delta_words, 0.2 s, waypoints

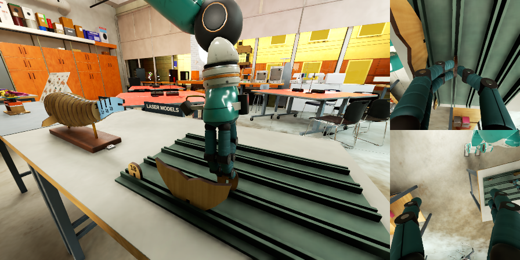R 368 -268 -171, 0 100 0, -75 0 66, 126, tips 0 -75 146, 12 74 147, -12 74 147. L 60 161 235, 11 99 -10, 51 3 86, 3, tips 0 11 146, 12 -8 147, -12 -9 147. Base. Head 41 20. Camera 1064, 0 34 94, 100 0 0

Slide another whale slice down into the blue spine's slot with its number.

R right 0 L left 3 up 29 away 1 ccw 2 close 3t500474484i500520489m500519489 B500500500 E500500
